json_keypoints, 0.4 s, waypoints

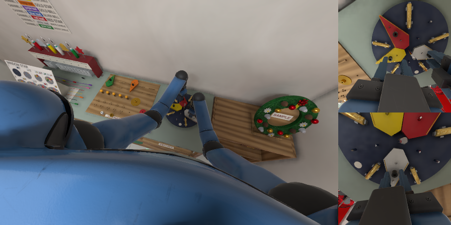R 528 -45 53, 0 1 -100, 96 -29 0, 27. L 600 81 126, 0 0 -100, -56 -83 0, 38. Base. Camera 91 17 880, 44 12 -89, 27 -96 0
{"right": {"points": [527.4, -46.1, 172.6, 505.2, -37.9, 52.6, 549.9, -51.6, 52.5]}, "left": {"points": [599.9, 81.4, 246.1, 583.8, 57.1, 126.1, 616.5, 105.5, 126.1]}, "base": [0.0, 0.0, 0.000]}

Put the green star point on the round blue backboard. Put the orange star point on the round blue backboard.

{"right": {"points": [524.5, -52.1, 232.6, 497.2, -40.4, 112.8, 551.0, -61.5, 112.4]}, "left": {"points": [555.9, 90.1, 246.1, 539.9, 65.6, 126.1, 572.6, 114.0, 126.1]}, "base": [0.1, -0.3, 0.000]}
